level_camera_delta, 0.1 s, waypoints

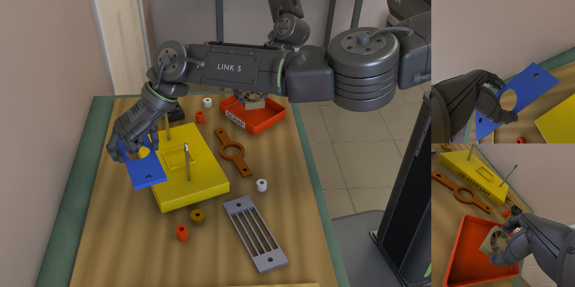R 79 687 960, 1 100 0, -99 1 -17, 49, tips 13 9 105, 20 70 105, 6 70 105, -9 35 47, -18 35 43. L -165 560 617, 0 100 0, 93 0 37, 54, tips 13 -5 105, 20 -72 105, 6 -72 105, -9 -36 47, -18 -35 43. Base. Camera 757, -2 66 75, 100 3 0

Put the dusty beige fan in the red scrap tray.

R500530496500499500486t500516499i499492500m500493499r501499501l500500500 L500500500500501500486t504459490i498523496m500519495r501501501l500500500 B500500500
